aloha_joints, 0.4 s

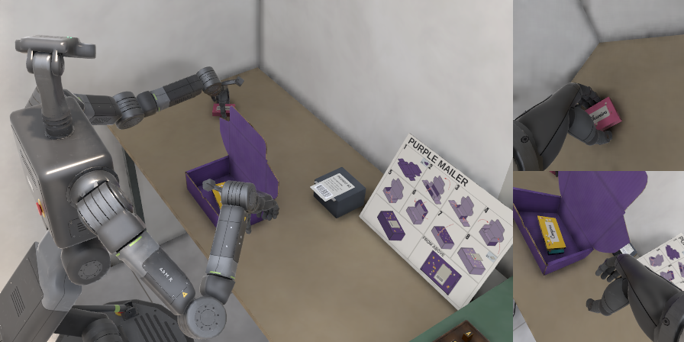R joints 26 47 -21 126 52 -83 14, 416 -214 907, -1 -1 -100, 87 50 -1, 52, tips 15 13 124, 21 80 125, 4 80 125, -12 81 121, -28 82 109. L joints 53 23 -22 47 3 -68 62, 663 424 798, 10 -7 -99, -56 -83 0, 65, tips 15 -8 125, 21 -87 126, 4 -88 125, -13 -89 122, -28 -91 108. Torso joints 289. Base. Camera -180 -1239 2166, 38 64 -67, 86 -51 0
[0.924, 0.403, -0.381, 0.825, 0.057, -1.187, 1.087, 0.67, 0.015, -0.008, 0.125, 0.021, -0.087, 0.126, 0.004, -0.088, 0.125, -0.013, -0.089, 0.122, -0.028, -0.091, 0.108, 0.455, 0.819, -0.358, 2.203, 0.903, -1.456, 0.241, 0.54, 0.015, 0.013, 0.124, 0.021, 0.080, 0.125, 0.004, 0.080, 0.125, -0.012, 0.081, 0.121, -0.028, 0.082, 0.109, 0.289, 0.000, 0.000, 0.000]

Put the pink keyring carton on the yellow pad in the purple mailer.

[0.924, 0.403, -0.381, 0.826, 0.056, -1.187, 1.087, 0.52, 0.016, -0.021, 0.124, 0.021, -0.078, 0.125, 0.004, -0.081, 0.125, -0.013, -0.078, 0.122, -0.028, -0.081, 0.109, 0.455, 0.819, -0.358, 2.202, 0.903, -1.456, 0.241, 0.54, 0.015, 0.014, 0.124, 0.021, 0.080, 0.125, 0.004, 0.081, 0.126, -0.012, 0.081, 0.121, -0.028, 0.082, 0.109, 0.289, 0.000, 0.000, 0.000]
